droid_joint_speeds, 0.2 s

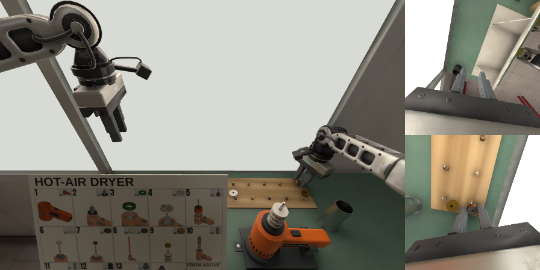R joints 70 27 -84 36 -91 77 -115, 570 -291 845, -7 11 -99, 84 53 0, 24. L joints 109 59 -91 110 -76 101 -24, 401 260 1131, 0 0 -100, -97 -24 0, 28. Torso joints 472. Base. Head 9 37. Camera 126 14 1359, 79 13 -61, 16 -99 0

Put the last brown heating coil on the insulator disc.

[0.30, 0.42, -0.10, 0.99, -0.19, 0.23, 0.65, 0.82, 0.00, 0.00, 0.00, 0.00, 0.00, 0.00, 0.00, 0.74, 0.000, 0.000, 0.000, 0.00, 0.00, 0.00]
